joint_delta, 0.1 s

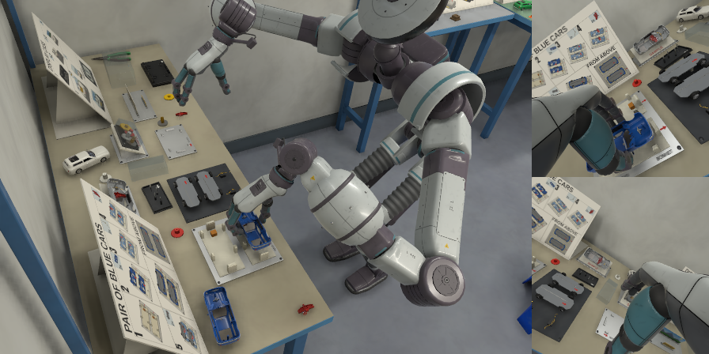R joints 122 55 -61 126 -112 97 -117, 668 -189 240, 0 0 -100, 100 0 0, 119, tips 21 -14 152, 30 130 154, 6 130 155. L joints 84 48 -41 127 44 -98 54, 684 189 66, -2 -1 -100, -100 0 2, 51, tips 22 -22 153, 33 -93 155, 9 -93 154. Torso joints 289. Base. Camera 1028 878 998, -35 -62 -70, -90 44 5

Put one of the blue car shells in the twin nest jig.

L494502500499496508498485t501486498i499507499m500507498 B500500500
